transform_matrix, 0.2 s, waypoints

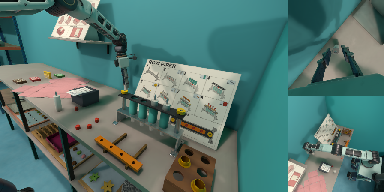R 740 93 892, 15 -9 -98, -56 -83 -1, 44. Base. Camera 89 -453 1165, 79 48 -39, 54 -83 8
matrix: 0.812 -0.564 0.151 0.740 -0.556 -0.826 -0.095 0.093 0.178 -0.007 -0.984 0.892; gripper: 0.044
base: 0.000 0.000 0.000

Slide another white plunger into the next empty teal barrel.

matrix: 0.812 -0.564 0.152 0.740 -0.556 -0.826 -0.095 0.093 0.179 -0.007 -0.984 0.892; gripper: 0.015
